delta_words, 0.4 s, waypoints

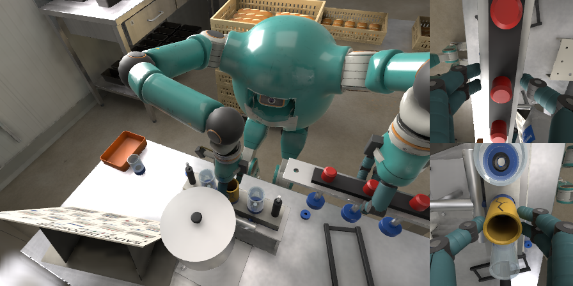R -8 564 310, 0 100 0, 42 0 91, 39, tips 0 -28 146, 12 27 147, -12 28 147. L 237 408 203, 1 100 0, -43 0 -90, 45, tips 0 31 145, 12 -31 146, -12 -31 147. Base. Camera 765, -7 77 63, 100 9 0

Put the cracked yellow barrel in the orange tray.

R up 32 away 1 close 18t500525491i500481494m500481494 L up 2 close 15t500461482i500533488m500533488 B500500500
